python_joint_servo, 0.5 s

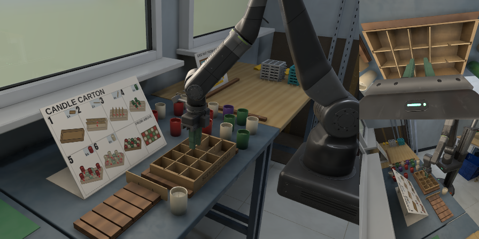R joints -29 39 102 0 39 28, 462 144 92, 0 0 -100, 1 -100 0, 24. Torso joints 482. Base. Camera -53 966 625, 53 -74 -41, -81 -58 1
arm.servo_j([-0.499, 0.686, 1.775, -0.006, 0.680, 0.491])
arm.gripper.move(0.024)
torso.move(0.482)
base.move(0.000, 0.000, 0.000)

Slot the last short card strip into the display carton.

arm.servo_j([-0.701, 0.782, 1.549, -0.003, 0.812, 0.689])
